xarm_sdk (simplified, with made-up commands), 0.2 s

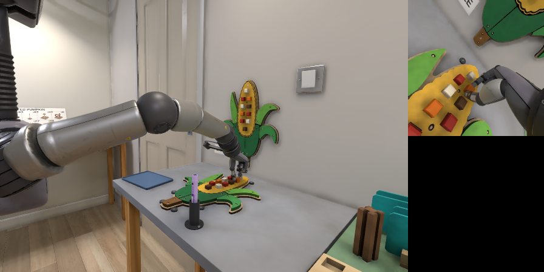R 684 -194 32, 0 0 -100, 100 3 0, 5, tips 14 27 104, 14 51 105, 6 38 53, -9 36 47. Base. Camera 99 -676 286, 65 75 -13, 76 -65 2
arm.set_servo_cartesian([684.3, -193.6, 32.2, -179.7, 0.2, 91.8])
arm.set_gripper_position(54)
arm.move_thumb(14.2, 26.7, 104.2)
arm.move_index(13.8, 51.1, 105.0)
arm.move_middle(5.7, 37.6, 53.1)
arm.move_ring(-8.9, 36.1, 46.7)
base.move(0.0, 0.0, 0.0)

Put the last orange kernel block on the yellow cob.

arm.set_servo_cartesian([683.7, -193.3, 30.1, -179.7, 0.2, 91.8])
arm.set_gripper_position(0)
arm.move_thumb(15.9, 39.7, 100.1)
arm.move_index(15.1, 39.4, 101.1)
arm.move_middle(5.7, 37.7, 53.1)
arm.move_ring(-8.8, 36.2, 46.6)
